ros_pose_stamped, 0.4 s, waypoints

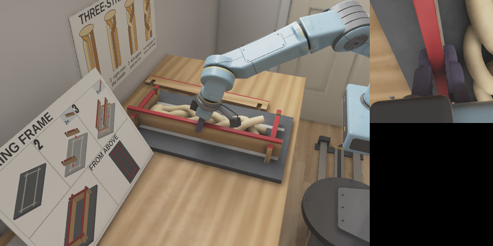R 613 420 75, 24 0 -97, 0 -100 0, 13. Base. Camera 389 1152 687, 27 -74 -62, -94 -35 0
pose: {position: {x: 0.6126, y: 0.4195, z: 0.0754}, orientation: {x: 0.992, y: -0.002, z: 0.123, w: 0.001}}
gripper: {position: 0.0135}
base: {forward: 0.0000, left: 0.0000, turn_left: 0.000}

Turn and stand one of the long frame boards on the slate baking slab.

pose: {position: {x: 0.6126, y: 0.4195, z: 0.0620}, orientation: {x: 0.992, y: -0.002, z: 0.124, w: 0.002}}
gripper: {position: 0.0000}
